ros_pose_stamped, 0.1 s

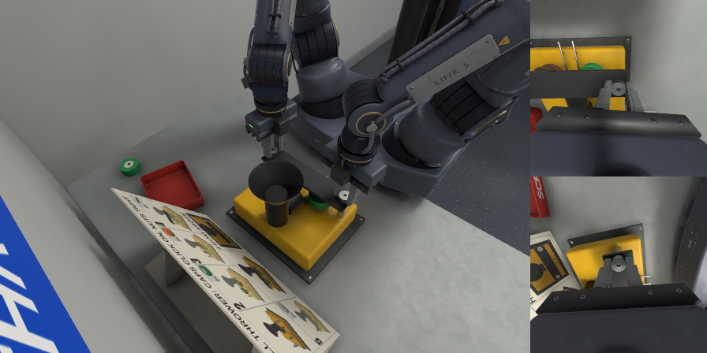R 337 -96 154, 0 0 -100, -99 10 0, 23. L 335 112 154, 0 0 -100, 10 99 0, 23. Base. Camera 710 281 676, -44 -48 -76, -70 71 -5
right_pose: {position: {x: 0.3374, y: -0.0959, z: 0.1540}, orientation: {x: 0.669, y: -0.743, z: 0.002, w: 0.000}}
right_gripper: {position: 0.0230}
left_pose: {position: {x: 0.3348, y: 0.1119, z: 0.1535}, orientation: {x: -0.051, y: -0.999, z: -0.001, w: 0.001}}
left_gripper: {position: 0.0230}
base: {forward: 0.0000, left: 0.0000, turn_left: 0.000}

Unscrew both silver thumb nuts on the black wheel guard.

right_pose: {position: {x: 0.3371, y: -0.0954, z: 0.1534}, orientation: {x: 0.829, y: -0.559, z: 0.002, w: 0.000}}
right_gripper: {position: 0.0000}
left_pose: {position: {x: 0.3345, y: 0.1121, z: 0.1539}, orientation: {x: 0.192, y: -0.981, z: -0.001, w: 0.001}}
left_gripper: {position: 0.0000}
base: {forward: 0.0001, left: 0.0002, turn_left: 0.000}
